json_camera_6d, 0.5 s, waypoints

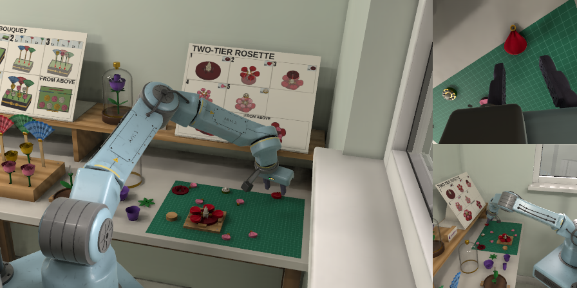R 162 129 1466, 15 70 69, 85 27 -46, 42. Camera 775, 5 -90 -42
{"arm": {"position": [0.162, 0.129, 1.466], "rotation": [0.509, -0.657, 0.556, 0.847, 0.268, -0.459], "gripper": 0.042}}

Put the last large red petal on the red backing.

{"arm": {"position": [0.170, 0.150, 1.494], "rotation": [0.531, -0.650, 0.543, 0.831, 0.277, -0.481], "gripper": 0.042}}
